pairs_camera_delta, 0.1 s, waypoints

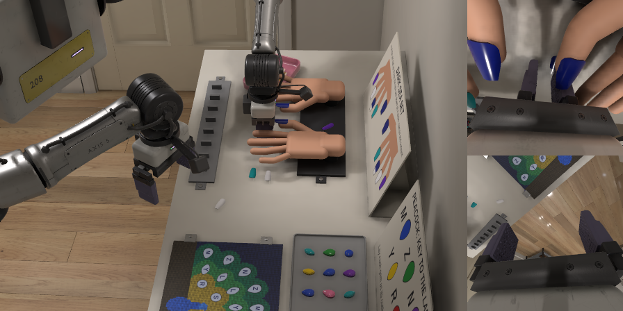R -119 39 1392, 6 74 67, -58 57 -58, 94. L 75 -64 1865, 6 74 67, -8 67 -73, 23. Base. Camera 1232, -6 -74 -67

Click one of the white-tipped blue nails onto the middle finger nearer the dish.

R: position x=+0 y=+0 z=+0 | L: position x=+0 y=+6 z=+6 rotation rx=+0.2 ry=+0.2 rz=+0.3 | base forward=-1 left=+0 turn_left=+0.0
